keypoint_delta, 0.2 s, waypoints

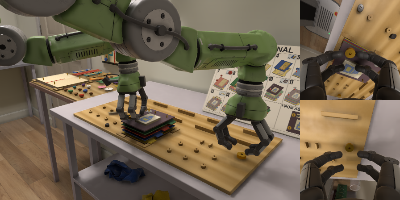R 225 339 567, -6 100 -7, 79 0 -61, 32, tips 18 -24 131, 18 24 131, -18 24 130, -18 -23 131. L -55 316 741, 8 100 -3, 31 0 95, 28, tips 19 22 130, 18 -22 131, -18 -20 130, -18 20 130. Base. Camera 1183, -1 33 94, 100 2 0

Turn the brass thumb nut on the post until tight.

R500500500496500503503500498t500500500i500500500m500500500r500500500 L500500505478499507523499513t500500500i500500500m500500500r500501500 B500500500
